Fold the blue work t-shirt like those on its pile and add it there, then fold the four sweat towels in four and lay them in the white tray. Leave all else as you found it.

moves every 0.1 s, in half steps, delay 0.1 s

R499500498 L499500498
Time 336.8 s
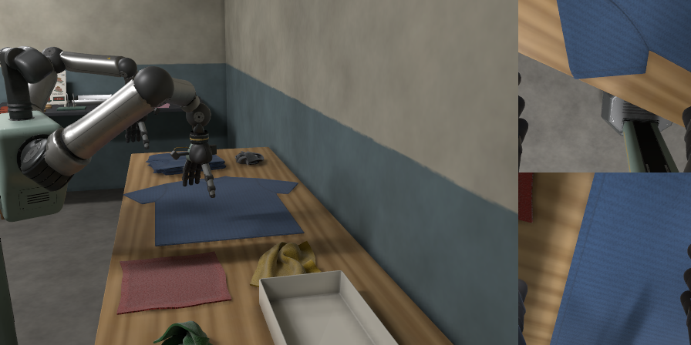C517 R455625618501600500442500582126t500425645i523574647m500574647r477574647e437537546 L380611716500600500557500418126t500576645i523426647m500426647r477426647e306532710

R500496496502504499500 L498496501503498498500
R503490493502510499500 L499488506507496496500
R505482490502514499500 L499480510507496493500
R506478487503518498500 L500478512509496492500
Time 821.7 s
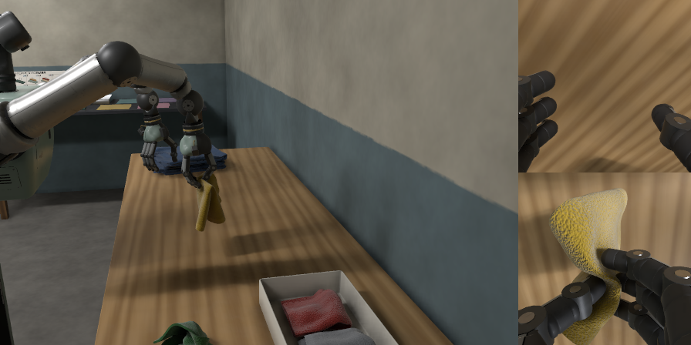C517 R459611589510599502403510479006t500492643i523507644m500515647r477507645e425522520 L413620671517598503567486573079t500549645i523452647m500452647r477452647e341539709

hold
hold
hold
hold
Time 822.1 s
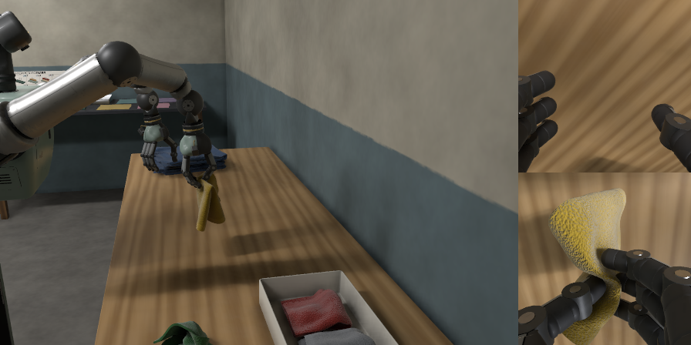C517 R459611589510599502403510479006t500492643i523507644m500515647r477507645e425522520 L413620671517598503567486573079t500549645i523452647m500452647r477452647e341539709

hold
hold
hold
hold
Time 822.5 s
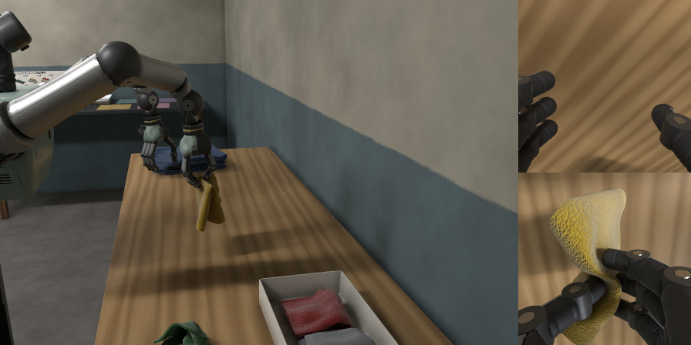C517 R459611589510599502403510479006t500492643i523507644m500515647r477507645e425522520 L413620671517598503567486573079t500549645i523452647m500452647r477452647e341539709

hold
hold
hold
hold
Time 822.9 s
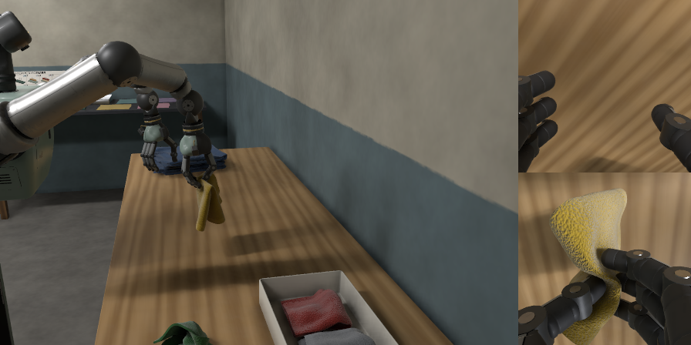C517 R459611589510599502403510479006t500492643i523507644m500515647r477507645e425522520 L413620671517598503567486573079t500549645i523452647m500452647r477452647e341539709

hold
hold
B501498500
B503492500
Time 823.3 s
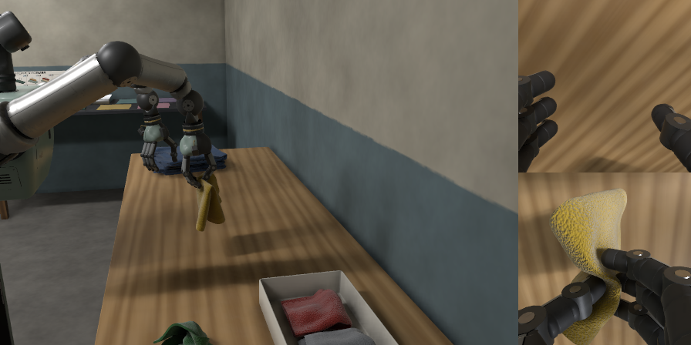C517 R459611589510599502403510479006t500492643i523507644m500515647r477507645e425522520 L413620671518598503567486573079t500549645i523452647m500452647r477452647e341539709

B506481500
B509469500
B513459500
L502498492503500501500 B516451500
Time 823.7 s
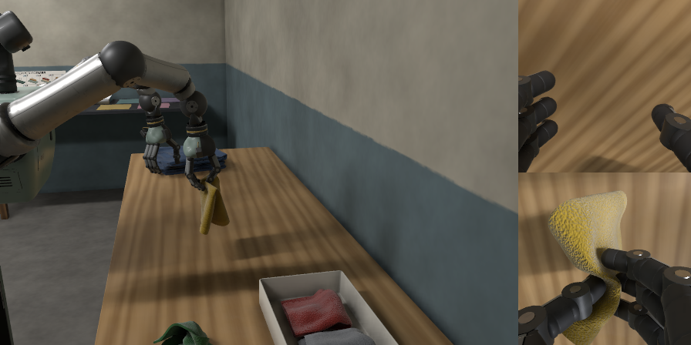C517 R464611581510599502403510479006t500492643i523507644m500515647r477507645e429522513 L418620663518598503567486573079t500549645i523452647m500452647r477452647e345539702

B518445500
B519441500
B519439500
B519439500
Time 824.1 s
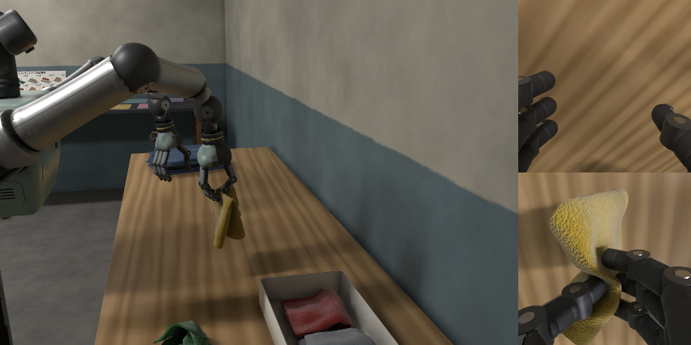C517 R477611558510599502403510479006t500492643i523507644m500515647r477507645e441522492 L432620640517598504567485573079t500549645i523452647m500452647r477452647e358539680

B519441500
B518446500
B516452500
B512461500
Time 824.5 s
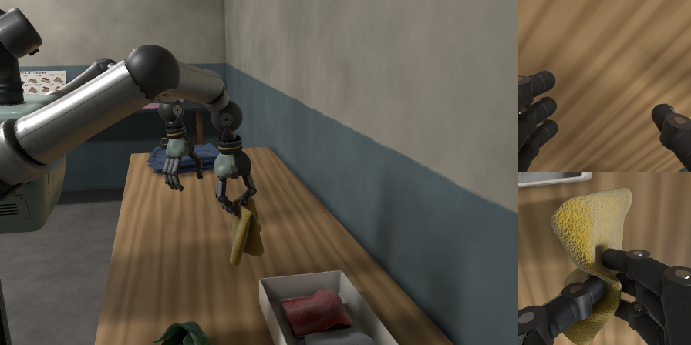C517 R491611535510599502403510479006t500492643i523507644m500515647r477507645e455522468 L445620617517598504567485573079t500549645i523452647m500452647r477452647e372539657

B509470500
B506480500
hold
hold
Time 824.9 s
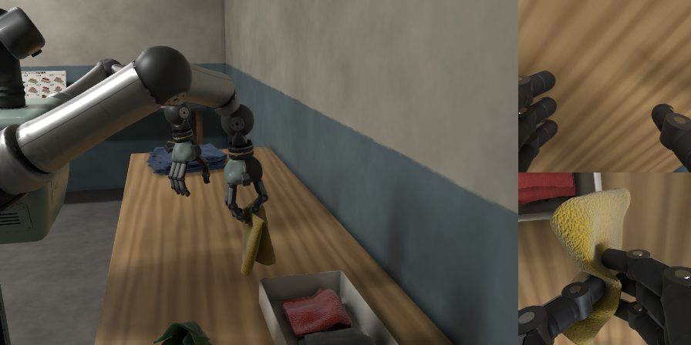C517 R497611524510599502403510479006t500492643i523507644m500515647r477507645e462522456 L451619606517598504567485573079t500549645i523452647m500452647r477452647e379539644

hold
hold
hold
hold
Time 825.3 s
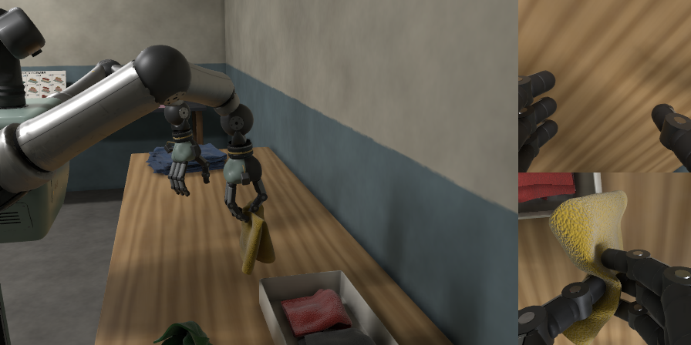C517 R496611525510599502403510479006t500492643i523507644m500515647r477507645e462522456 L451620607517598504567485573079t500549645i523452647m500452647r477452647e379539644

hold
hold
hold
hold
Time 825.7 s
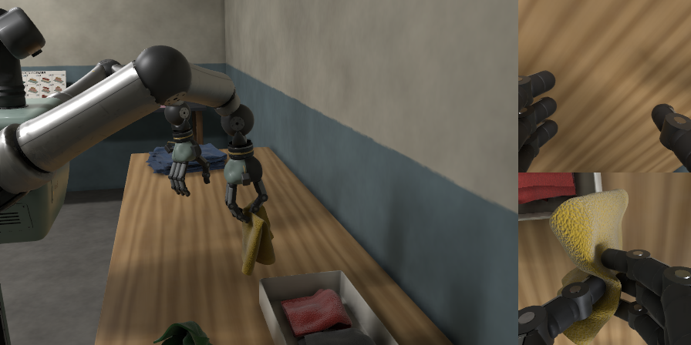C517 R496611525510599502403510479006t500492643i523507644m500515647r477507645e462522456 L451620607517598504567485573079t500549645i523452647m500452647r477452647e379539644

hold
hold
hold
hold
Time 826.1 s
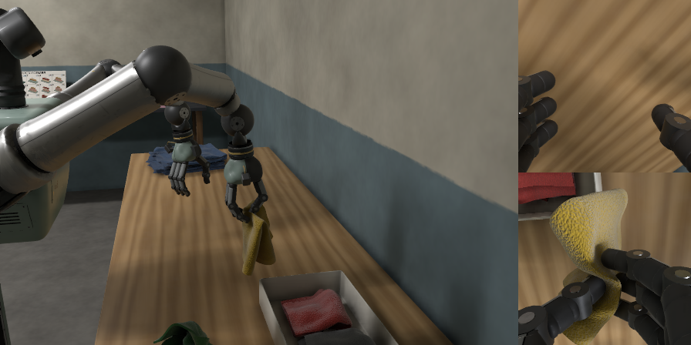C517 R496611525510599502403510479006t500492643i523507644m500515647r477507645e462522456 L451620607517598504567485573079t500549645i523452647m500452647r477452647e379539644

hold
hold
hold
hold
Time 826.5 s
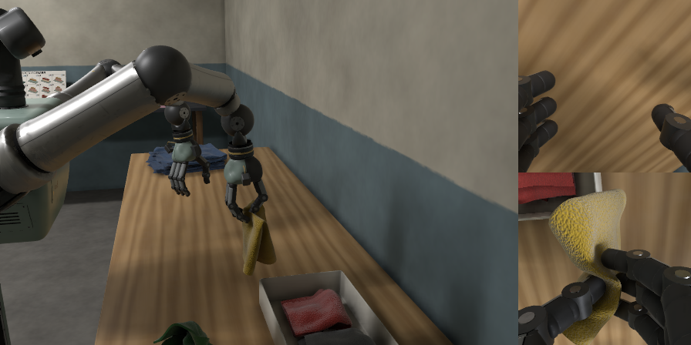C517 R496611525510599502403510479006t500492643i523507644m500515647r477507645e462522456 L451620607517598504567485573079t500549645i523452647m500452647r477452647e379539644

hold
hold
hold
hold
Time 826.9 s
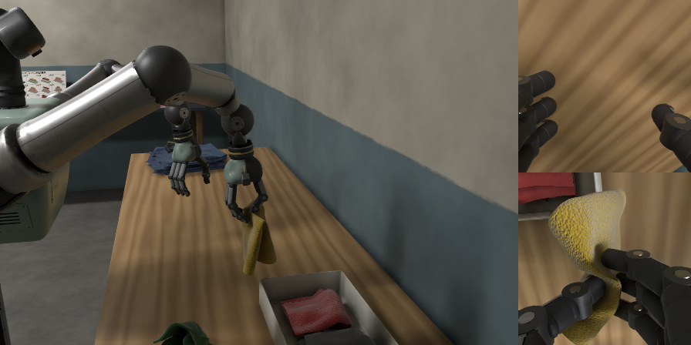C517 R496611525510599502403510479006t500492643i523507644m500515647r477507645e462522456 L451620607517598504567485573079t500549645i523452647m500452647r477452647e379539644

hold
hold
hold
hold
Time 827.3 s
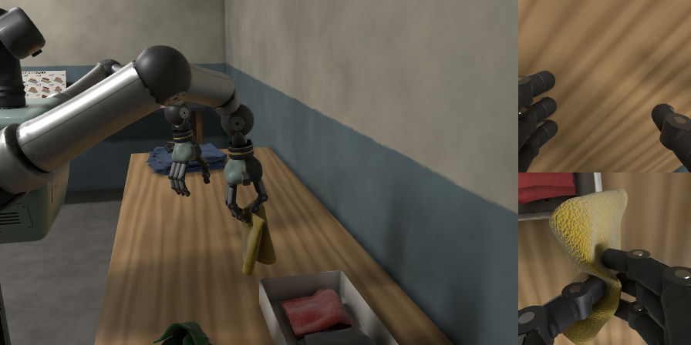C517 R496611525510599502403510479006t500492643i523507644m500515647r477507645e462522456 L451620607517598504567485573079t500549645i523452647m500452647r477452647e379539644

hold
hold
hold
hold
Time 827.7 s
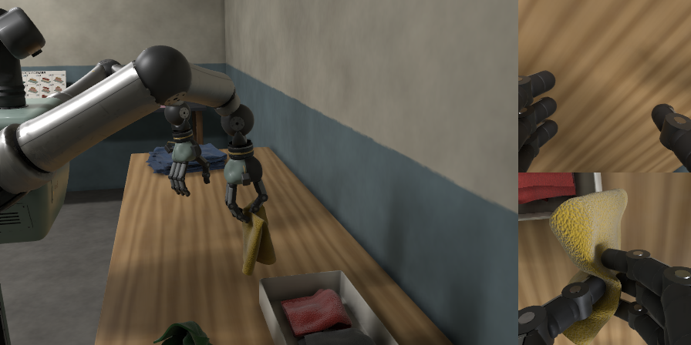C517 R496611525510599502403510479006t500492643i523507644m500515647r477507645e462522456 L451620607517598504567485573079t500549645i523452647m500452647r477452647e379539644

hold
hold
hold
hold
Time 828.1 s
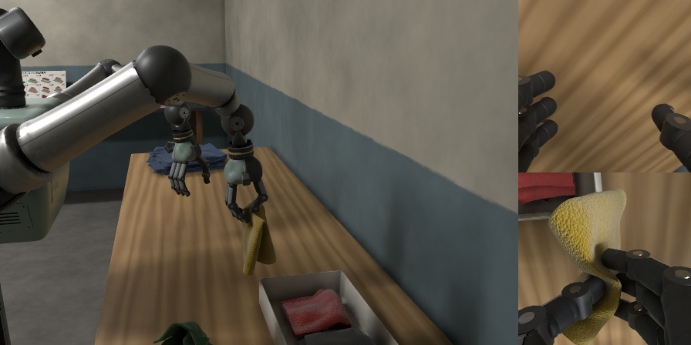C517 R496611525510599502403510479006t500492643i523507644m500515647r477507645e462522456 L451620607517598504567485573079t500549645i523452647m500452647r477452647e379539644

hold
hold
hold
hold
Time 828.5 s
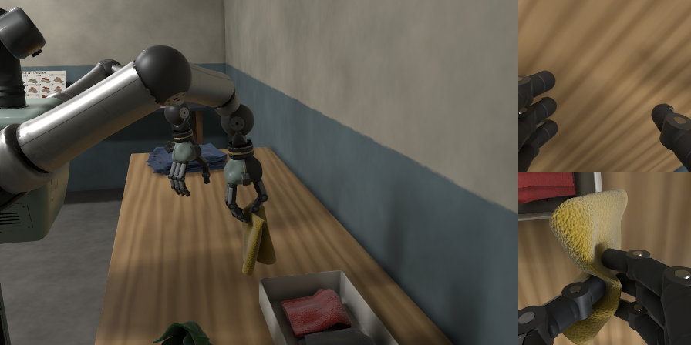C517 R496611525510599502403510479006t500492643i523507644m500515647r477507645e462522456 L451620607517598504567485573079t500549645i523452647m500452647r477452647e379539644

hold
R499500491
R501500483
R503500475
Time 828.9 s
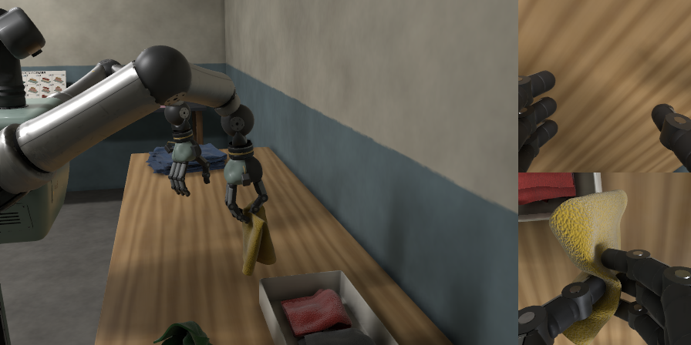C517 R496611524510599502403510479006t500492643i523507644m500515647r477507645e463522455 L451620607517598504567485573079t500549645i523452647m500452647r477452647e379539644

R505500468
R507500460499500503500
R507500455
R507500452
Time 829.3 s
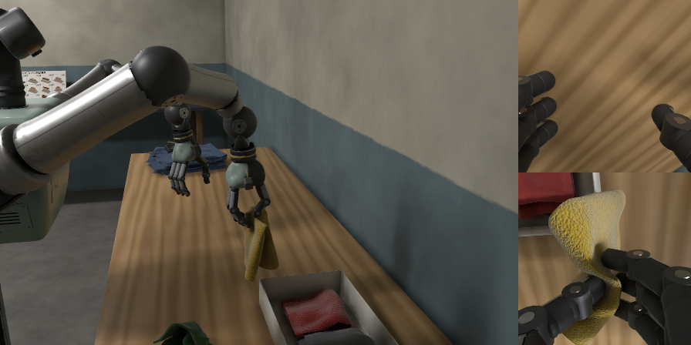C517 R498611516509600502403509479006t500492643i523507644m500515647r477507645e463522450 L451620607517598504567485573079t500549645i523452647m500452647r477452647e379539644

R509500451
R509500451
R510498453499502503500
R510500453
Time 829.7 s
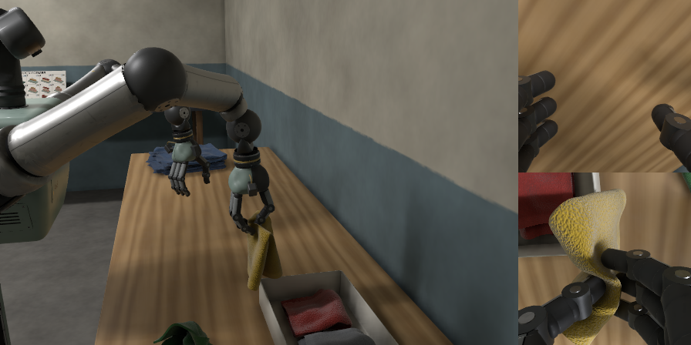C517 R500611506509600502403509479006t500492643i523507644m500515647r477507645e463522441 L451620607517598504567485573079t500549645i523452647m500452647r477452647e379539644

R512500452
R513500454e493496471
R513498454499500503500
R513500454
